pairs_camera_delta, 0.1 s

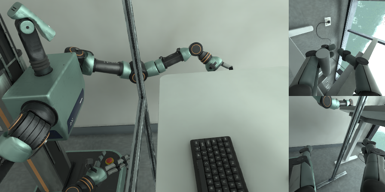R -125 254 1068, 57 -48 67, 76 0 -65, 126, tips 0 -75 146, 12 74 147, -12 74 147. L 439 -88 1291, 77 63 4, 56 -65 -52, 5, tips 0 10 145, 12 -10 147, -12 -14 147. Camera 1347, -13 -80 -58

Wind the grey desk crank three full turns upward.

R: position x=-1 y=+0 z=+0 rotation rx=+0.1 ry=+0.1 rz=-0.1 | L: position x=-3 y=-8 z=-5 rotation rx=+0.3 ry=-0.5 rz=+0.8 grip=-3 thumb thumb_x=+0 thumb_y=+6 thumb_z=+0 index index_x=+0 index_y=+0 index_z=-2 middle middle_x=+0 middle_y=+10 middle_z=-5
